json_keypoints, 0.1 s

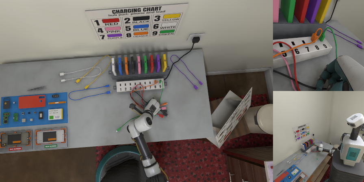R 472 -381 835, 26 6 -96, 35 -94 3, 0, tips 17 37 105, 20 47 106, 7 45 63, -10 42 56, -22 42 51. Base. Camera 368 -270 2091, 16 -6 -99, -41 -91 -1
{"arm": {"points": [440.6, -388.8, 950.9, 468.1, -371.6, 834.9, 475.0, -390.4, 835.5], "thumb": [17.3, 37.3, 105.2], "index": [20.1, 46.9, 106.2], "middle": [6.7, 44.6, 62.9], "ring": [-9.7, 41.7, 56.3], "little": [-21.9, 42.1, 51.0]}, "base": [0.0, 0.0, 0.000]}

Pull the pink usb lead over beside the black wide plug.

{"arm": {"points": [435.1, -390.9, 962.5, 462.3, -373.5, 846.5, 469.4, -392.7, 847.1], "thumb": [18.4, 42.2, 103.0], "index": [21.0, 42.7, 103.0], "middle": [6.7, 45.1, 62.6], "ring": [-10.7, 42.9, 55.5], "little": [-21.3, 41.3, 51.2]}, "base": [-0.3, 0.0, 0.000]}
